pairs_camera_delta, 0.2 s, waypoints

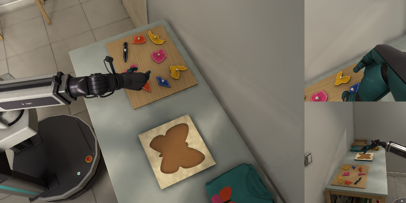R -42 -132 991, 24 -42 87, 96 26 -14, 26, tips 15 15 122, 15 76 123, 6 36 87, -9 32 78, -19 32 71. Camera 1037, -3 -45 -89

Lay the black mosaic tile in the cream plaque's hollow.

position x=-18 y=-27 z=+40 rotation rx=-3.2 ry=-4.8 rz=-8.1 grip=-7 thumb thumb_x=+0 thumb_y=+6 thumb_z=+0 index index_x=+0 index_y=-4 index_z=+0 middle middle_x=+0 middle_y=+0 middle_z=+0 ring ring_x=+0 ring_y=+0 ring_z=-1 little little_x=+0 little_y=+0 little_z=+0
